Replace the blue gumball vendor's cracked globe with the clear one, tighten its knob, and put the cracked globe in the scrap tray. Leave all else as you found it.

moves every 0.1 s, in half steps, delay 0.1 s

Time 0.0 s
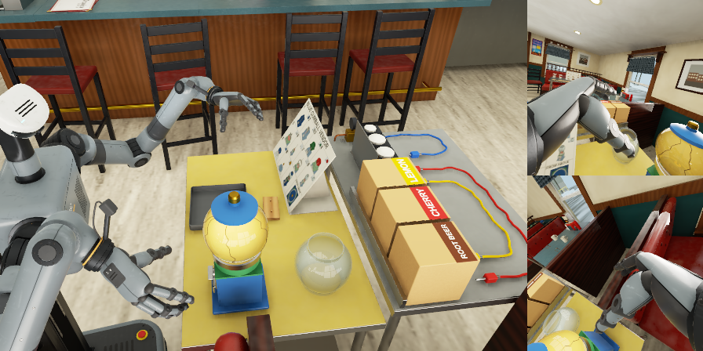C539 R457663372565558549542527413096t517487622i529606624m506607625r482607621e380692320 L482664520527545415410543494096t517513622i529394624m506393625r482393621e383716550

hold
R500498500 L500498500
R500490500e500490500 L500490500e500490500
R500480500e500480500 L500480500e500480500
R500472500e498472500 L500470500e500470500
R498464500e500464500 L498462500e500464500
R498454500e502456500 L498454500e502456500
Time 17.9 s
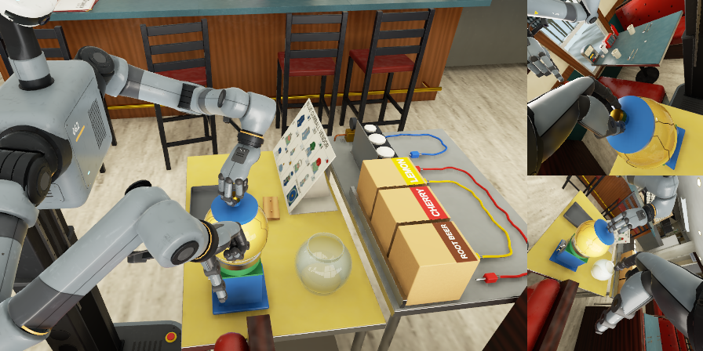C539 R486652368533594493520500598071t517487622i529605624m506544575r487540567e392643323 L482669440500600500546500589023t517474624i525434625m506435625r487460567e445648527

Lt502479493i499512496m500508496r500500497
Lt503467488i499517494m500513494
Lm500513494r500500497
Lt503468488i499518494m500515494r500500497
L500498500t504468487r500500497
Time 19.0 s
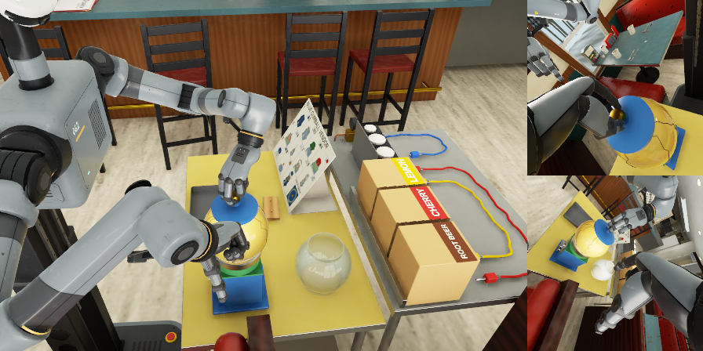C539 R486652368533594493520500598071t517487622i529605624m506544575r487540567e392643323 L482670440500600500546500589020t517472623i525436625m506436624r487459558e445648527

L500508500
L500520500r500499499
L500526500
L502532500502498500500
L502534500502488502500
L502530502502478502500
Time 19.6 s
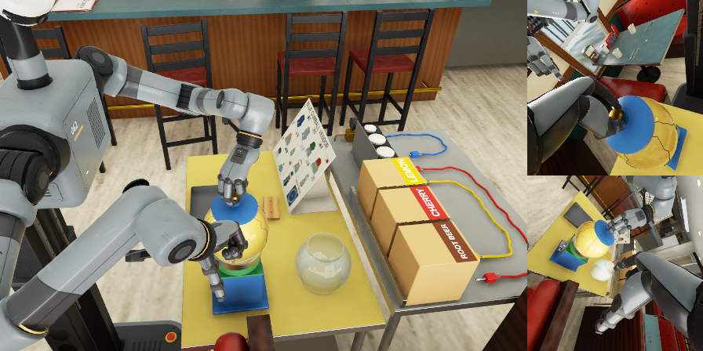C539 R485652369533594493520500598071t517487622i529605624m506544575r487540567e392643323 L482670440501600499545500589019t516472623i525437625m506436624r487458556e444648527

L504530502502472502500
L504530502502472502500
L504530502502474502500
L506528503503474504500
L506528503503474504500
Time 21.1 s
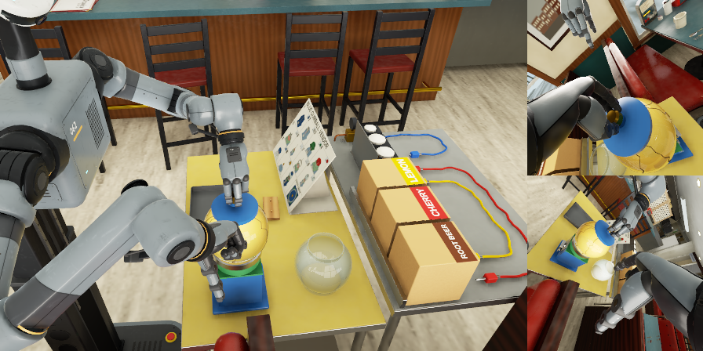C539 R485652368533594493520500598071t517487622i529605624m506544575r487540567e392643323 L480671440502600498479502598017t505473622i524442623m506436622r486457556e434656535

L507510507502460502500
R508502503 L507500507502466502500
L505492507502476502500t510473492i499511496m500513496
L503490506502486502500t501490498i500505498m500505498
L503490504t496500499i500502499m500500499
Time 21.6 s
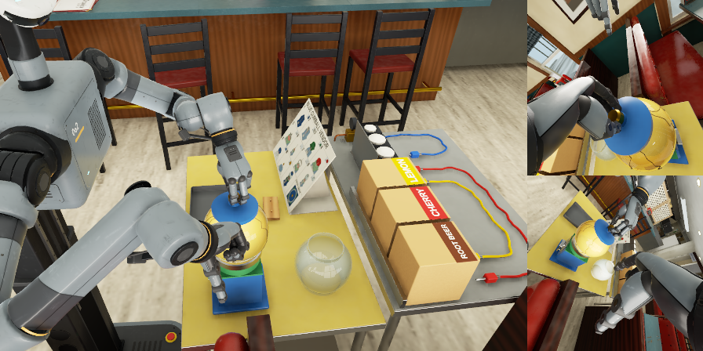C539 R486652368533594493520500598071t517487622i529605624m506544575r487540567e392643323 L481670440500600499448501585019t510472622i525439624m506435624r486457556e432658535

L504490502t496501499i500501499m500499499
L504492501t497501499i500501499m500499499
L502496496t499501499i500501499m500498500
L501500490t501505500i500495500m500495501r500501502
L502500484t507510501i501486500m500489501r500501505
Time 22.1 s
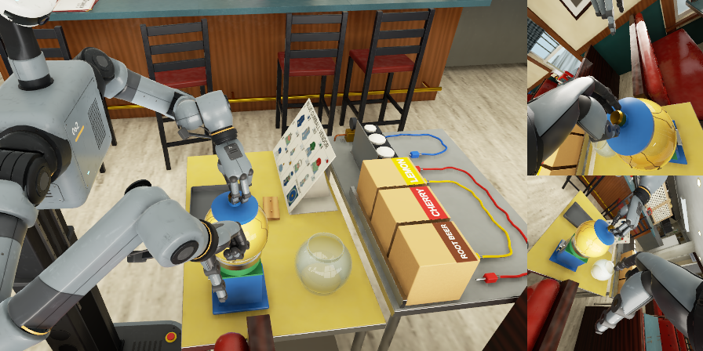C539 R486652369533594493520500598071t517487622i529605624m506544575r487540567e393643323 L482669440500600500445500584024t505476622i525437624m506433623r486457556e433658534

R498500498 L500500482t509509502r500501505
L500500482t511506501i501492500m500495500r500501505
L500500482t510502500r500501505
L500502484t508499500r500501504
L502502486t505497500r500501503
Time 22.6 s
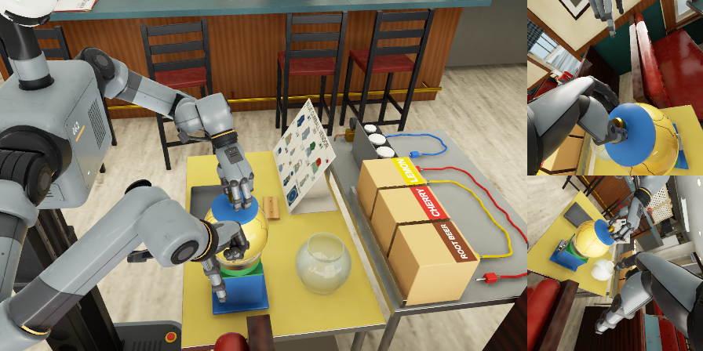C539 R486652369533594493520500598071t517487622i529605624m506544575r487540567e392643323 L482669436500600500445500584049t516489623i526424624m506422624r487459563e436658531

L504500488t502496501
L504500488t500496501
L506500489t498496500
L505500491t497496500
L507500491t496497500
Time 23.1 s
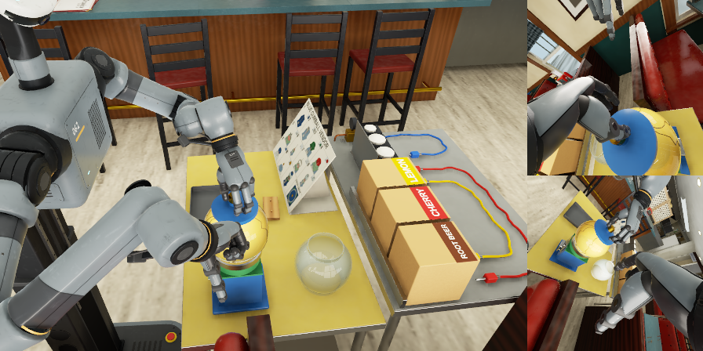C539 R486652368533594493520500598071t517487622i529605624m506544575r487540567e392643323 L483669432500600500445500584046t522485624i526423624m506422624r487460567e438657528

L511500493t496497500
L513500496t495498499
L514500498
L516500500t494499499
L516502504
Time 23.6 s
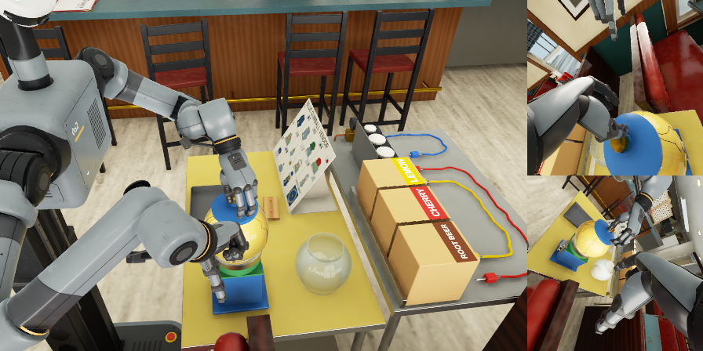C539 R486652368533594493520500598071t517487622i529605624m506544575r487540567e392643323 L485669429500600500445500584042t520481623i526423624m506422624r487460567e439657526

R501500504 L515502508t494502500
R501500504 L515500510t495504500
L513500512t496505501
L510502513t497506501
L508502515t498507501
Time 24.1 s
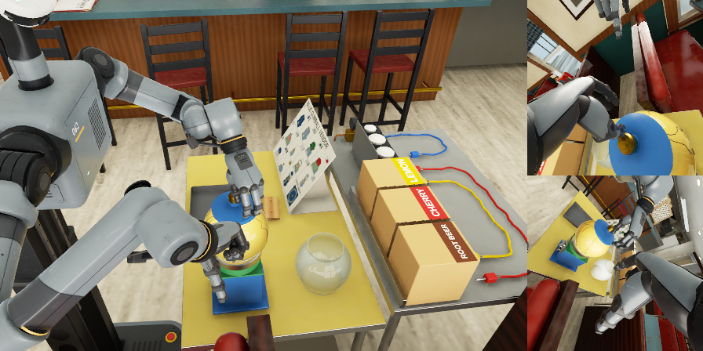C539 R486652368533594493520500598071t517487622i529605624m506544575r487540567e392643323 L488669430500600500445500584039t515479623i526423624m506422624r487460567e440656525

L506502517t499508501
L504502517t499510500
L500502518t500511500
R498498502 L496502518t500511500
L492502515500500500500t501512501
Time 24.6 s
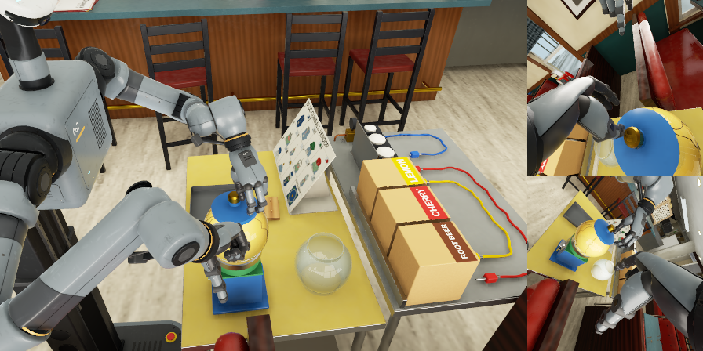C539 R486652368533594493520500598071t517487622i529605624m506544575r487540567e392643323 L490669433500600500445500584039t514479623i526423624m506422624r487460567e439656527

L488502515t503512501
L486502514
L485502510t505509500
L485502506t506505500
L490502503t506501500
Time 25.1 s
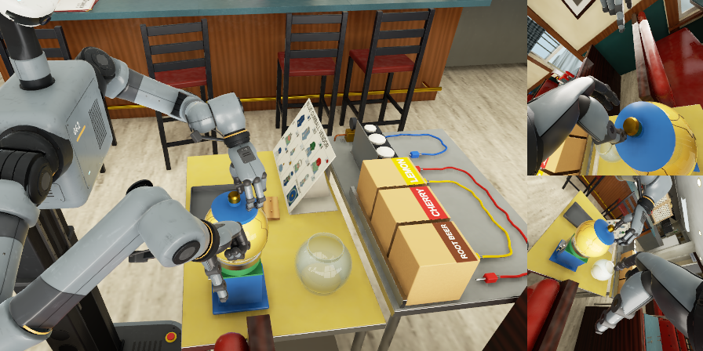C539 R486652369533594493520500598071t517487622i529605624m506544575r487540567e392643323 L489669437500600500445500584050t513490623i526423624m506422624r487460567e438656530

L494502501500498500500t506498501
Lt505495501
L496500498t505494501
Lt504492500
L494500497t504491500
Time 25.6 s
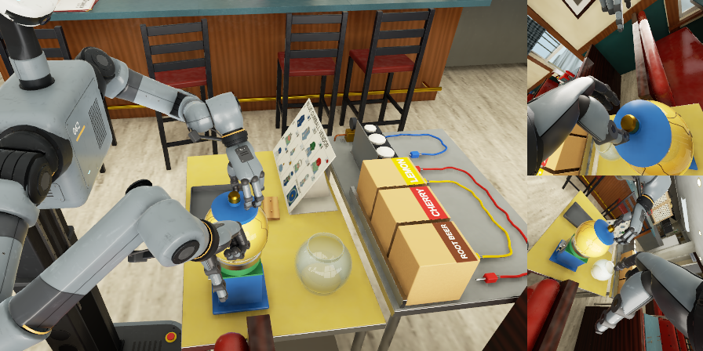C539 R486652369533594493520500598071t517487622i529605624m506544575r487540567e392643323 L488669437500600500445500583052t517492624i526423624m506422624r487460567e437656531

L490500497t504490500
L486500496t504489500
L484500496t504489499
L483500494t505489499
L481500490t505489499
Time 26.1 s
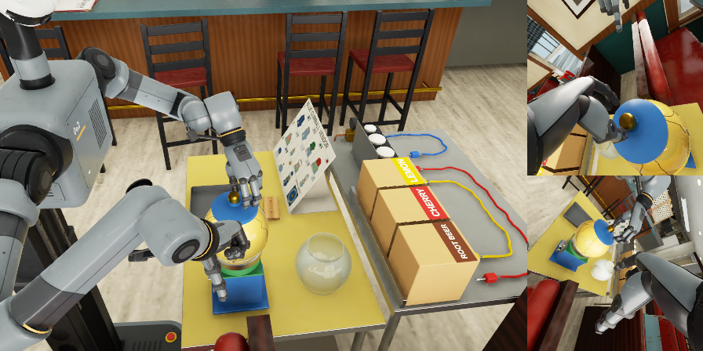C539 R486652369533594493520501598071t517487622i529605624m506544575r487540567e392643323 L487669438501600500445500583048t516487624i526423624m506422624r487460567e436657531

L482500486
L486500484t505489499
L488500482t505488499
L492500483t503487499
L496500483
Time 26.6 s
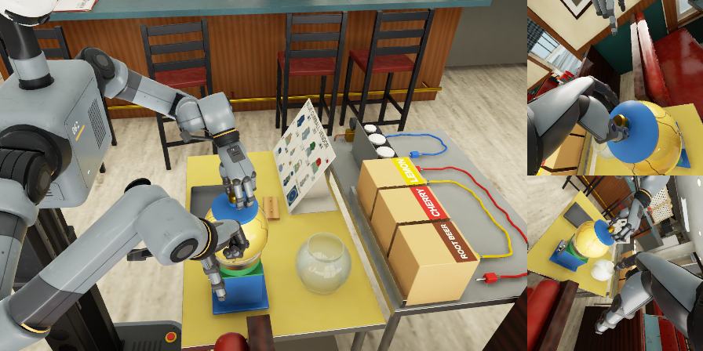C539 R486652369533594493520501598071t517487622i529605624m506544575r487540567e392643323 L483669437500600500445500583047t519486624i526423624m506422624r487460567e436657531

L500500484t500488498
L502500484t498489498
R504502501 L506498487t497492499
L507498489t496495499
L507500493t495499500
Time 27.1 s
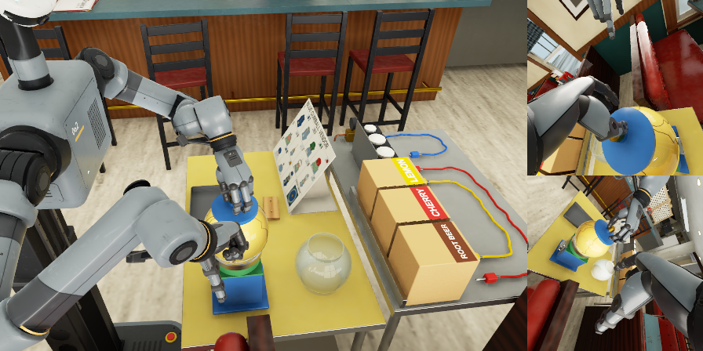C539 R486652368533594493520500598071t517487622i529605624m506544575r487540567e392643323 L482669433500600500445500583036t522476623i526423624m506422624r487460567e437658529

L509502493t495502500
L511502495t495505501
L511500495t495506501
L512500498t495507500
L516502500t495507500
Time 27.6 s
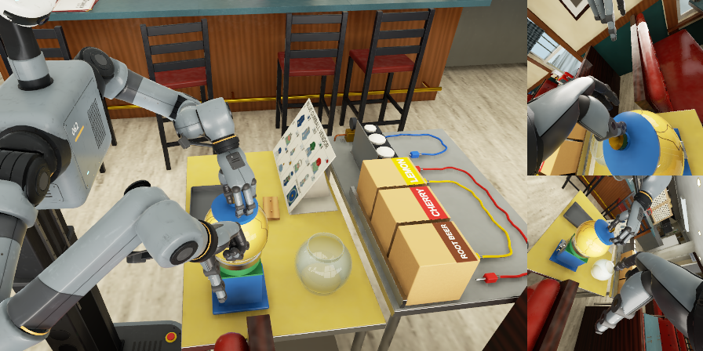C539 R486652368533594493520500598071t517487622i529605624m506544575r487540567e392643323 L484669430500600500445500583037t519477623i526423624m506422624r487460567e439657526

L518502502t495506500
L517502506t495507500
L515502510t495507500
L513502512500500500500t495508500
L512502514t495509500
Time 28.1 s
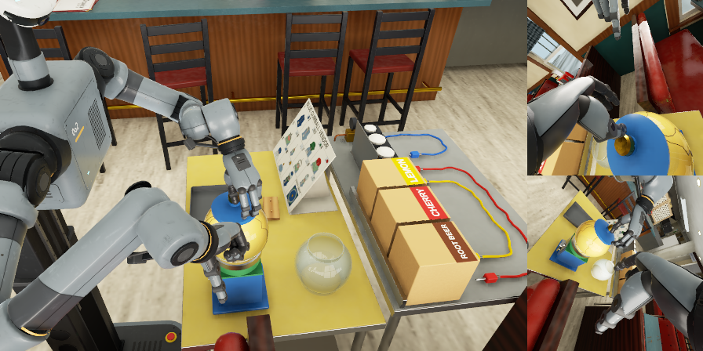C539 R486652368533594493520500598071t517487622i529605624m506544575r487540567e392643323 L487669429500600500445500583040t517479623i526423624m506422624r487460567e440656525

L510502515t496510500
L508502517t497511501
R498498504 L504502519t498512501
L502502518t499512501
L498502518t501512500
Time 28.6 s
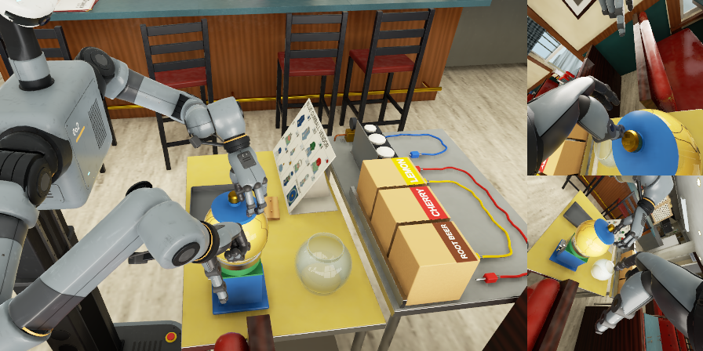C539 R486652368533594493520500598071t517487622i529605624m506544575r487540567e392643323 L490669431500600500444500583040t513480623i526423624m506422624r487460567e440656526

L494502517t502512500
L490502515t504511500
L488502513t505508501
L487500510t506505501
L485500508500498500500t506501501
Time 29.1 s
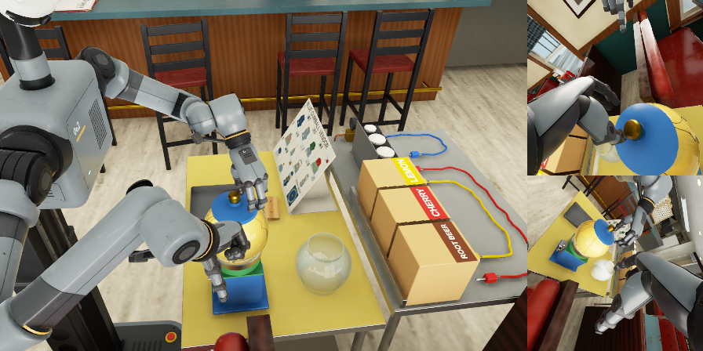C539 R486652369533594493520500598071t517487622i529605624m506544575r487540567e392643323 L490669436500600500445500583051t513490623i526423624m506422624r487460567e438656529

L485500506t506498500
L485500504t505496500
L484500502t505494500
L484500500t504493500
L484498496t504492500
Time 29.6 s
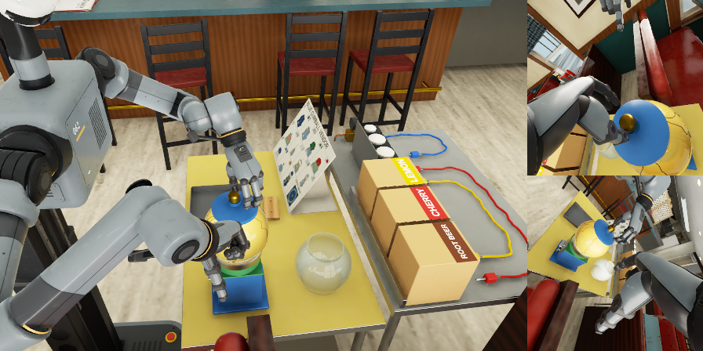C539 R486652369533594493520500598071t517487622i529605624m506544575r487540567e392643323 L487669438501600500444500583051t516491624i526423624m506422624r487460567e436657531

L485498494t504491500
L485498490t504491500
L485498488t503490499
L488498486t502489499
L492500485t501489499
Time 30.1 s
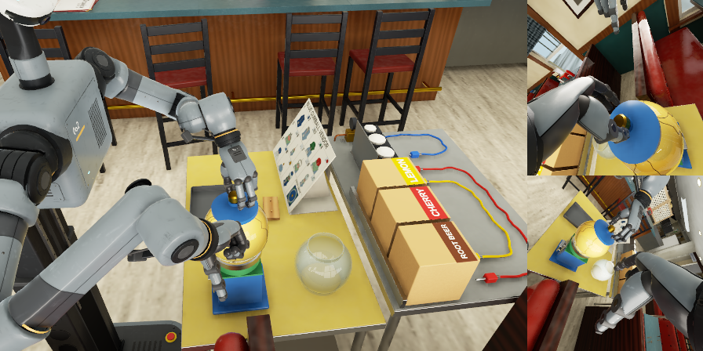C539 R486652369533594493520501598071t517487622i529605624m506544575r487540567e392643323 L484669437501600500444500583049t519488624i526423624m506422624r487460567e435657531

L494498483t501489499
L498498484t500489499
L502498484t499489499
L504498486t498490499
L506498487t497491499
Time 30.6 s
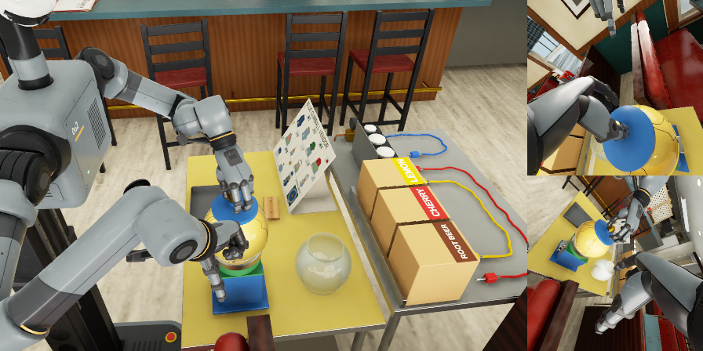C539 R486652369533594493520500598071t517487622i529605624m506544575r487540567e392643323 L482669434500600500444500583044t521483624i526423624m506422624r487460567e436658529

L509500489t496494499
L511500493t496497499
L511500495t495501500
R502500502 L513500496500500500500t495503500
L514502498t495505500
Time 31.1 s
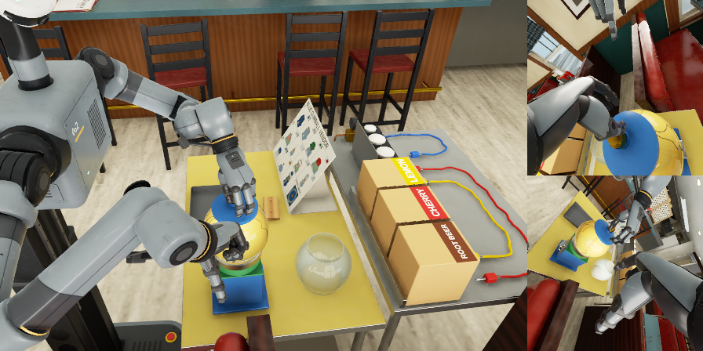C539 R486652368533594493520500598071t517487622i529605624m506544575r487540567e392643323 L483669430500600500444500583036t519475623i526423624m506422624r487460567e438657527

L514502500t496506500
L514502502t496507500
R502500502 L515502506t496507500
L515502508t496507501
L513502510t496508501
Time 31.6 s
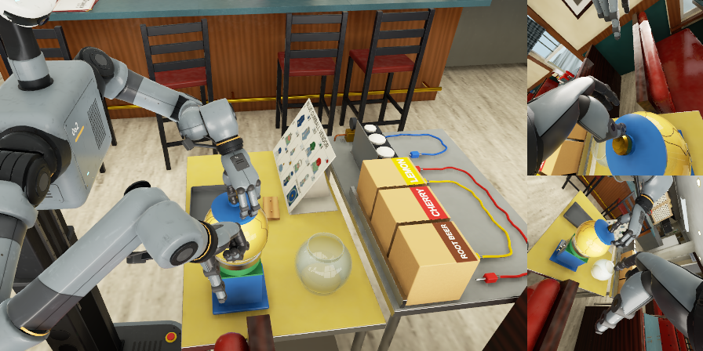C539 R486652368533594493520500598071t517487622i529605624m506544575r487540567e392643323 L486669429500600500444500583039t517479623i526423624m506422624r487460567e440656525

Lt496509501
Lt496510500
L501502508
Lt497511500
R498498502 Lt498512500
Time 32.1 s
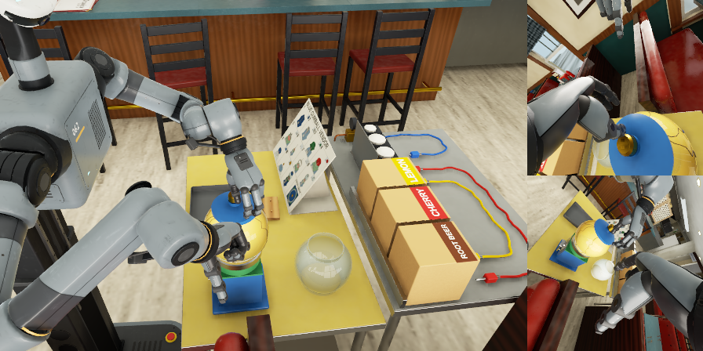C539 R486652368533594493520500598071t517487622i529605624m506544575r487540567e392643323 L488669429500600500444500583040t516479623i526423624m506422624r487460567e440656525

L499502510
L502502512t499513501
L506502517
L505502521t498514501
L503502523t498515500
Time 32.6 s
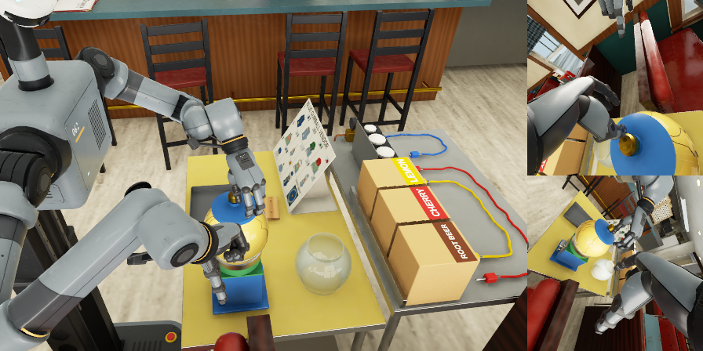C539 R486652368533594493520500598071t517487622i529605624m506544575r487540567e392643323 L489668430501600500444501583041t517480623i526423624m506422624r487460567e440656526

L499504522
L495504522t499517500
L491504519
L488502517t503515500
R496498501 L486502514t505509500
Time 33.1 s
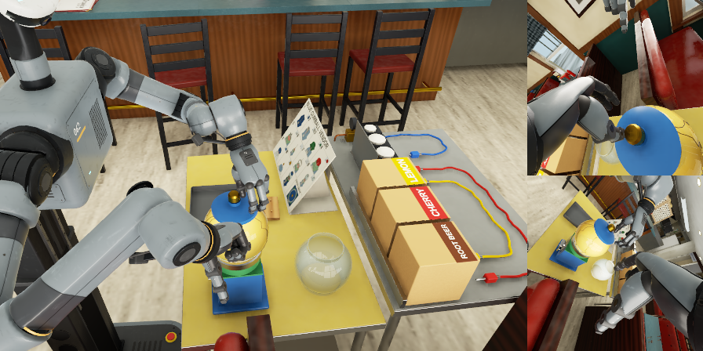C539 R487652368533594493520500598071t517487622i529605624m506544575r487540567e392643323 L491669434500600500444500583048t512488624i526423624m506422624r487460567e439656528

L487500510500498500500t506503500
L487500506t505498500
L489500505t503495500
L489500505t503492500
L488500502t503491500
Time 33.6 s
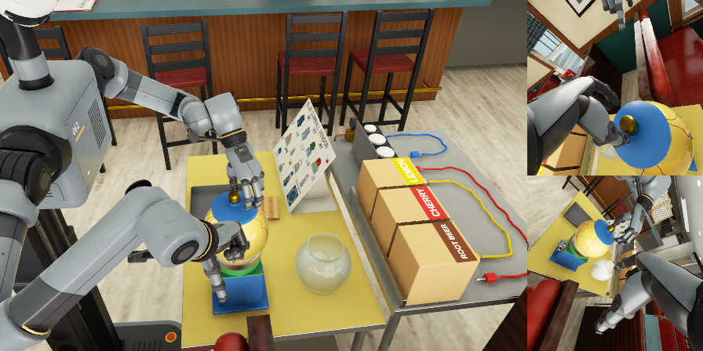C539 R486652369533594493520500598071t517487622i529605624m506544575r487540567e392643323 L488669437501600500443500582055t516495623i526423624m506422624r487460567e437657531

L486500500t503491500
L484498496t502491500
L485498492t502491500
L487498490t502491500
L489498489t502490500
